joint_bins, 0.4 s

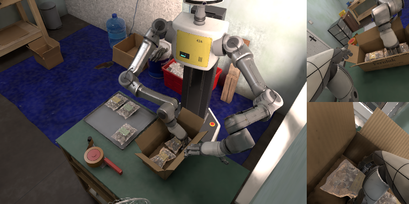R joints 57 21 -68 99 55 -61 7, 559 122 798, -1 -7 -100, 23 97 -7, 75, tips 11 5 134, 25 96 135, 7 96 135, -12 97 132. L joints 61 55 -34 76 101 -86 -48, 721 317 1010, 0 0 -100, -22 98 0, 104, tips 6 39 115, 25 -143 112, 6 -143 112, -12 -143 108. Torso joints 698. Base. Camera 1318 389 2003, -59 -33 -73, -47 88 -3

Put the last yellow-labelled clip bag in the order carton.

150 137 142 150 149 107 143 185 128 128 128 128 128 128 128 128 128 128 128 128 128 128 128 128 128 128 128 255 128 128 128 128 128 128 128 128 128 128 128 128 127 128 128 128
